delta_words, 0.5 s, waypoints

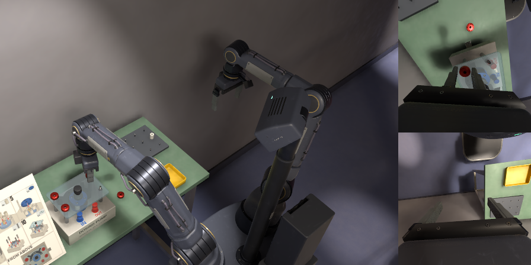R 253 1223 1398, 0 100 0, -74 0 -67, 110. L -206 1334 1088, 0 100 0, 33 0 -94, 32. Base. Camera 1479, 9 71 70, 99 -12 0

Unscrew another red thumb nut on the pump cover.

R right 0 tipaway 0 L down 1 cw 67 B500500500
